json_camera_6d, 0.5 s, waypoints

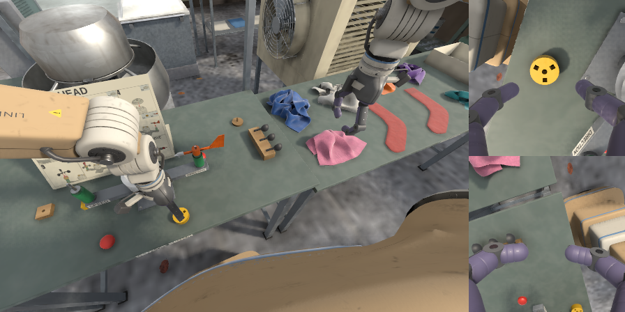R 275 -83 491, 0 59 80, 3 80 -59, 34, tips 0 -26 130, 0 25 131. L -176 138 517, 0 60 80, -73 -55 40, 60, tips 0 39 146, 0 -38 146. Base. Camera 598, 0 -59 -81
{"right": {"position": [0.275, -0.083, 0.491], "rotation": [1.000, -0.021, 0.018, 0.027, 0.804, -0.595], "gripper": 0.034, "thumb": [0.000, -0.026, 0.130], "index": [0.000, 0.025, 0.131]}, "left": {"position": [-0.176, 0.138, 0.517], "rotation": [-0.681, 0.586, -0.438, -0.732, -0.549, 0.403], "gripper": 0.060, "thumb": [0.000, 0.039, 0.146], "index": [0.000, -0.038, 0.146]}, "base": [0.000, 0.000, 0.000]}

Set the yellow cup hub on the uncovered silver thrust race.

{"right": {"position": [0.274, -0.083, 0.491], "rotation": [1.000, -0.021, 0.017, 0.027, 0.804, -0.595], "gripper": 0.035, "thumb": [0.000, -0.026, 0.130], "index": [0.000, 0.026, 0.131]}, "left": {"position": [-0.167, 0.179, 0.581], "rotation": [-0.681, 0.592, -0.430, -0.732, -0.552, 0.399], "gripper": 0.060, "thumb": [0.000, 0.039, 0.146], "index": [0.000, -0.037, 0.146]}, "base": [0.000, 0.000, 0.000]}
